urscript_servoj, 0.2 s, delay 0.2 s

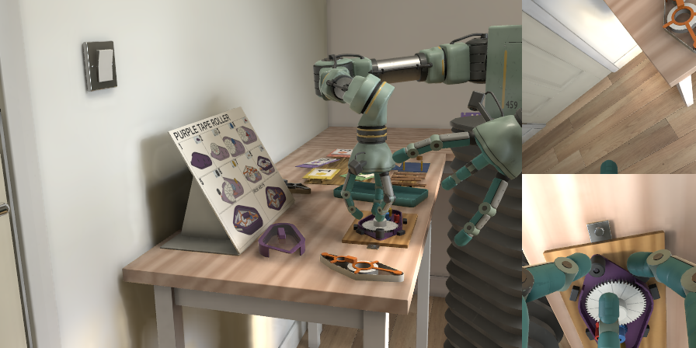R joints 86 22 -93 108 -128 105 -48, 437 -49 71, -1 -1 -100, 20 -98 0, 34, tips 0 -25 146, 22 12 146, -21 12 146. L joints 31 58 -9 121 -126 89 -126, 505 281 204, 57 -52 -64, -72 -69 -8, 142, tips 0 82 147, 71 -41 147, -71 -41 147. Torso joints 333. Base. Camera 1013 1015 441, -30 -93 -23, -95 31 -4
servoj([1.4956, 0.3807, -1.6311, 1.8921, -2.2395, 1.8307, -0.8377]) # right
rq_move(195) # right
set_thumb([0.000, -0.025, 0.146]) # right
set_index([0.022, 0.012, 0.146]) # right
set_middle([-0.021, 0.012, 0.146]) # right
servoj([0.5413, 1.0082, -0.1553, 2.1177, -2.2071, 1.5572, -2.1960]) # left
rq_move(0) # left
set_thumb([0.000, 0.082, 0.147]) # left
set_index([0.071, -0.041, 0.147]) # left
set_middle([-0.071, -0.041, 0.147]) # left
set_torso([0.333])
set_base([0.000, 0.000, 0.0000])

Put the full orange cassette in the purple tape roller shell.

servoj([1.5368, 0.1094, -1.6715, 1.4164, -2.1322, 1.7605, -1.2658]) # right
rq_move(194) # right
set_thumb([0.000, -0.024, 0.146]) # right
set_middle([-0.022, 0.013, 0.146]) # right
servoj([0.5484, 1.0090, -0.1572, 2.1191, -2.2063, 1.5619, -2.1937]) # left
set_torso([0.330])
set_base([0.000, 0.000, 0.0002])
